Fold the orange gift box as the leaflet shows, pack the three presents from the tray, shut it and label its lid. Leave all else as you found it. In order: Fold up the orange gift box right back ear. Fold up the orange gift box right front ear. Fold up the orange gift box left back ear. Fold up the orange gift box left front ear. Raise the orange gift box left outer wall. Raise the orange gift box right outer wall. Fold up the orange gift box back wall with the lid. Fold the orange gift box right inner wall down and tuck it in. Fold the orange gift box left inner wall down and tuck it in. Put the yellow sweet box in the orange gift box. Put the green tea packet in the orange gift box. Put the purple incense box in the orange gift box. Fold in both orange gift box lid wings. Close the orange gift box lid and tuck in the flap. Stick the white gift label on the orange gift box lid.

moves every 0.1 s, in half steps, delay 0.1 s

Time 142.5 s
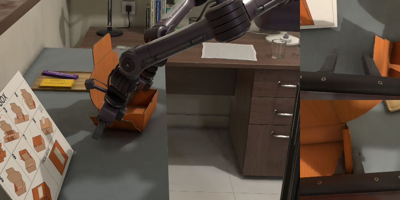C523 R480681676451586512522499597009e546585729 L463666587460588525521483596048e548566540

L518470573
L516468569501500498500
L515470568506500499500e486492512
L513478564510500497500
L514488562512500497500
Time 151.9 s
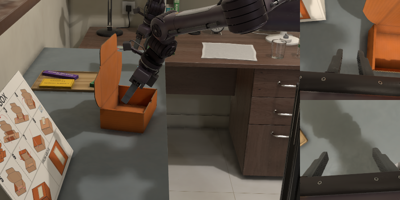C523 R490661783469593518549500587093e579563773 L483646599450586510520500598030e557560531

B501500502
B506498512
B515496527
L497502498 B523494543
Le494494501 B530492555
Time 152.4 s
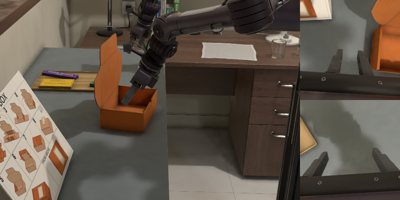C523 R476661775468593515542500591093e564563771 L482646590449586506513501599030e560560529

B535491563
R501496498 B537491568
B537491569
B535491566
B531492559
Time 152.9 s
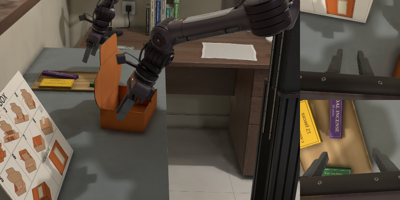C523 R428662739465594507518500598093e515563759 L480646562449586493487500599030e572559523

B526494548
B519496535
B510497519
hold
hold
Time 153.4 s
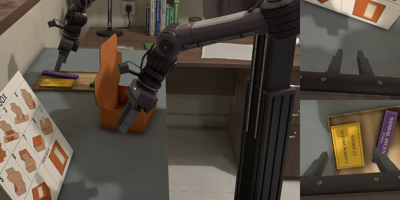C523 R410661719465594503507499600093e495563749 L482646549450586488476500597030e578559521

hold
hold
hold
hold
hold
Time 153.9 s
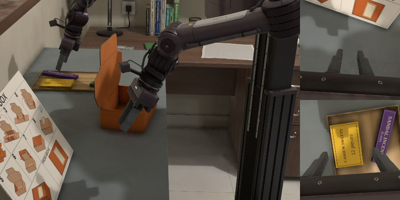C523 R410662719465594503507500600093e495563749 L482646550450586488476500597030e578559521

hold
hold
hold
R488516496500498500500
R475538493500494500500
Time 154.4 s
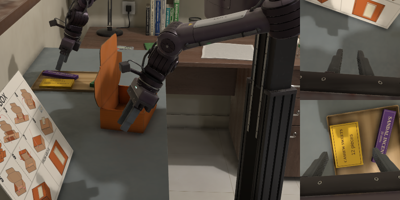C523 R410663719465593502506500600093e494564748 L482646550450586488476500597030e578559521

R466556491500494497500
R463560491500494497500
R475556493500494500500
R490544497
R500530500
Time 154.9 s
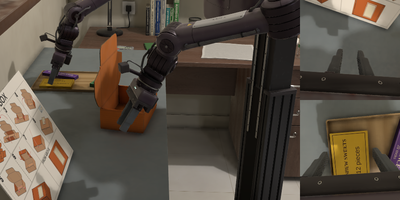C523 R401678717466594500501500600093e488573734 L482646550450586488476500597030e578559521

R503520500
R502510501
hold
R504506501501500498497
hold
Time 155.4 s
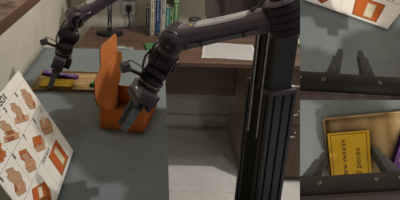C523 R401680718465594499501501600093e488575733 L483646550450586488476500597030e578559521

hold
hold
R503506502503502500497
hold
R503506505503500500497
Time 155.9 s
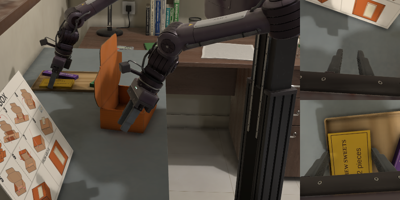C523 R401680717466594499501502600087e488575732 L483646550450586488476500597030e578559521

hold
R503506505503500500497
hold
R503506505503502500497
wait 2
R503480505
R505454504503500500500
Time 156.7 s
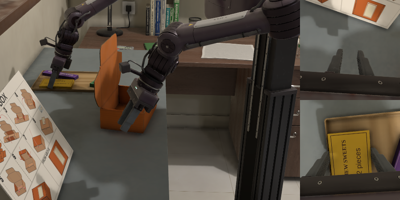C523 R401680717466594499501501600084e488574733 L482646550450586488476500597030e578559521

R502428488502494501500e497458523
R507416472502488501497
R513408454502482501500
R518408443501476498500
R520408439501470498500
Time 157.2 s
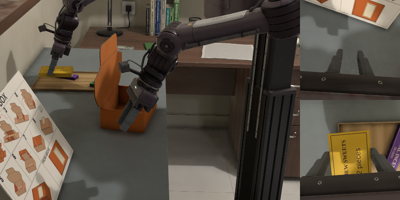C523 R403660710466594497490500600084e489563742 L482646550450586488476500597030e578559521

R524408445500468500500
R525412456500466500500
R519420469498464499500
R505436481498462499500
R493452489500462500500
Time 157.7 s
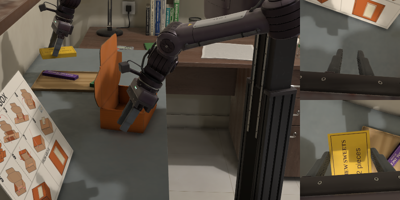C523 R408637698469594486459500591084e492555746 L482646550450586488476500597030e578559521

R480468497500464500500e485480478
R470482502500464500500
R469494503500464500500
R476506501500464500500
R490514490500466500500
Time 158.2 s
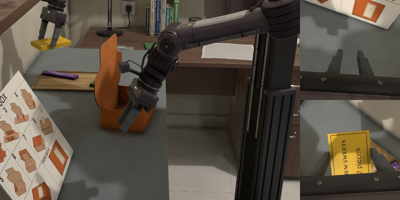C523 R401632698476594476430500572084e486552738 L482646550450586488476500597030e578559521

R509522479500468500500
R541530464502468501500
R570536451502470501500
R585534445499476502500
R591530444500480500500
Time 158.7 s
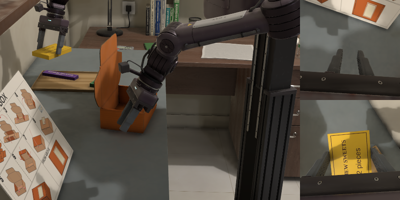C523 R409641689484594470412500547084e488556741 L482646550450586488476500597030e578559521

R593524444500484500500
R595522445500486500500e515504520
R595522448498488499500
R595520448498490499500
R595518448500490500500
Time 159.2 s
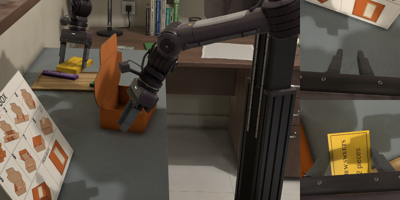C523 R435648674488594468406500535084e493558747 L482646550450586488476500597030e578559521

R597516449500490500500
R597516449500492500500
R596516451500492500500
R597514449498492499500e490510484
R597514449498492499500e487510482
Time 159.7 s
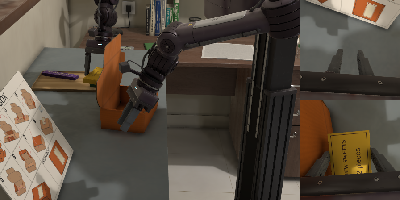C523 R460653660490594467404499527084e493561747 L482646550450586488476500597030e578559521

R597514452500492500500e484516475
R596514454500494500500e482520468
R580512461500494500500
R559508471
R532504485
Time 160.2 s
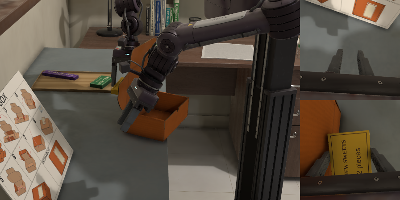C523 R484657647492594466402500521084e489566740 L482646550450586488476500597030e578559521

hold
hold
hold
R502498501500498500500
R500498503
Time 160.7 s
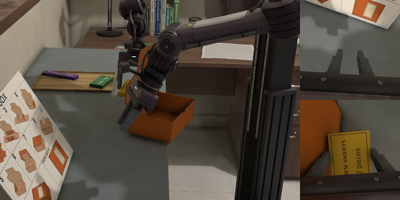C523 R486657646493594466402500521084e489566740 L482646550450586488476500597030e578559521

R493498509500500500500
R483498522
R473498537
R465496557500498500500
R466494578500494500500
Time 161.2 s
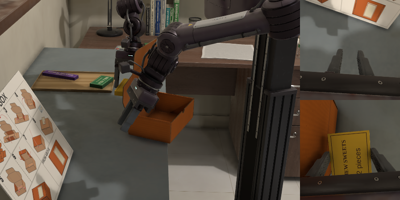C523 R482657652493594467402500520084e493564746 L482646550450586488476500597030e578559521

R470494596500492500500 L503498505500502500503
R473494604500492500500 L508500525500508500500
R475494602500492500500 L515500548500514500506
R476494604500492500500 L524502573500524500500
R482494603500492500500 L527504591500530500505
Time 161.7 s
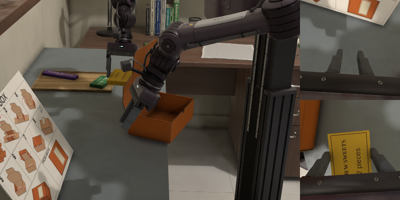C523 R473656678496594466401500513084e509557762 L484646557450586492484500599036e578560521

R495494606502492501500 L529504598500532500500
R508496606502492501500 L531504599500532500504e478504503
R515496606500494500500 L532504597502532501500
R516496605500494500500 L531502596502532501504
R517494603500492500500e553488520 L532504595500534500500
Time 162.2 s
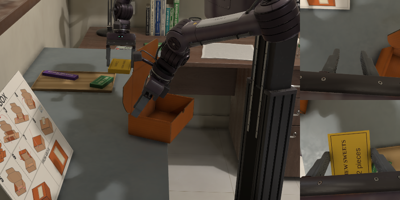C523 R474655707498594465400500506084e527551771 L492648584449586507515500599047e572562522

R517494601500492500500e552494516 L530504593500532500500
R514496582502494501500e536492506 L525506584502528501500
R511498560e520492503 L518510568502522501503
R508498532501498498500 L508520547501514498500
R504496508 L496532530501508498500
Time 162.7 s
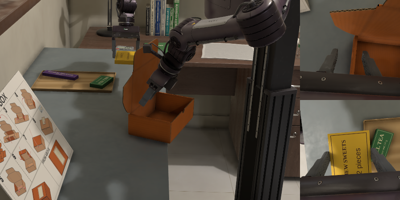C523 R477655730500594466400500500084e537548774 L498650607453586520540500592050e563567526

L486540517500504500500
L484542510e475518516
L490524503
L500506500
hold
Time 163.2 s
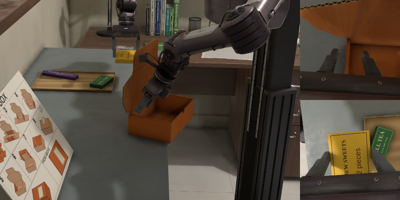C523 R477654730501594466400501500084e537548774 L495659610454586521542500591050e558571530

hold
hold
L501500498
R501498498
R501498498
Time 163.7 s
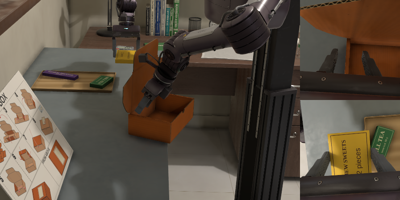C523 R477654730501594466400501500084e537548774 L495659611454586521542500591050e558571530

R501498498
hold
hold
L502518497500500500496
L502540497500498500494
L502558497
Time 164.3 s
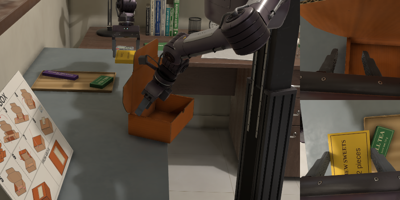C523 R477655730501594466400501500084e536548774 L495663610454586521541500591050e558573530

L502568497502498501500e493530515
L502560497502498501500e492526514
L502544497499498502494e493520512
L504530498
L503518500500500500494
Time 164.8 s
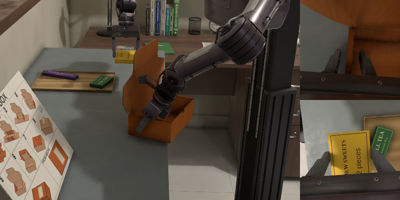C523 R477654730501594466400500500084e537548774 L495678610453586520540500592038e556579534

L503510500
L501502498
hold
L501498498502500501494
hold
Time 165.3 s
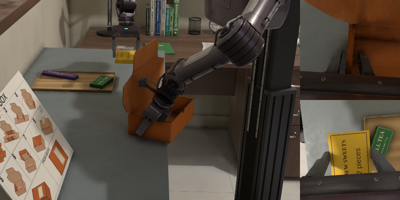C523 R477655730501594466400501500084e537549774 L495679610453586521540500592026e557580534

L504498498500500500494
hold
L501498498500500500494
hold
L501500498500500500495
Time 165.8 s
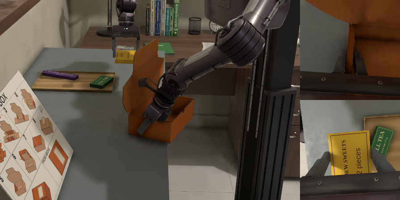C523 R477655730501594466400501500084e537549774 L495679610453586521540500592014e557580534

hold
L503500500500500500497
hold
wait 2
L491500508500494500497
L478500515500488500500
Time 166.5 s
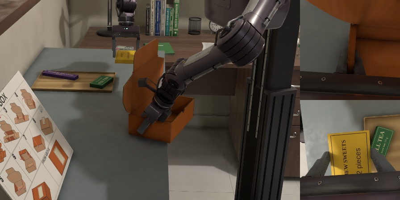C523 R477655730501594466400501500084e536548774 L495679610453586521540500592009e556581535

L464500525500484500504
L457500532499482502500
L454500535499480502500e459524544
L455500533502478501500e463524547
L455500533502478501500
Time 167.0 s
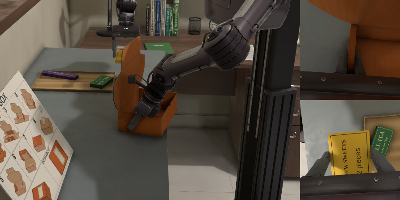C523 R477655730501594466400501500084e536548774 L483679618450586512524500597009e546587545

L455500533500480500500
L457500535499480502500
L460500534499480502500
L466500529500484500500
L475500521502488501500
